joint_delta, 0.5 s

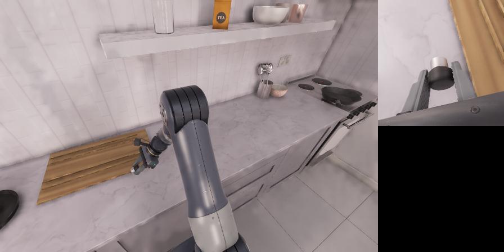R joints 3 43 93 57 56 46, 522 129 82, 10 69 -72, 99 -2 12, 32. Torso joints 579. Base. Camera 17 114 701, 69 -36 -63, -46 -89 0

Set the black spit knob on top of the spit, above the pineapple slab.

R480466419395573285490 B500500500
